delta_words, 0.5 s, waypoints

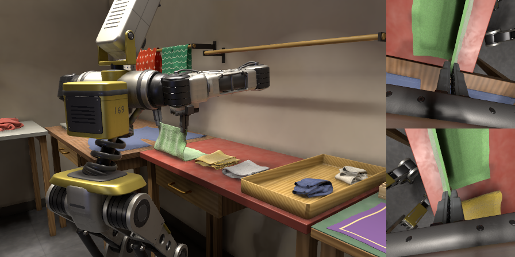R -42 237 1266, -6 98 17, 81 -5 58, 3. L -165 237 1437, 14 98 -11, -81 5 -58, 4. Base. Camera 1130, 0 18 98, 100 2 0

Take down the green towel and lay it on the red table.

R right 60 down 61 away 48 tipnear 4 ccw 1 tipleft 6 close 3 L right 55 down 61 away 44 tipnear 4 ccw 1 tipleft 6 open 1 B500500500
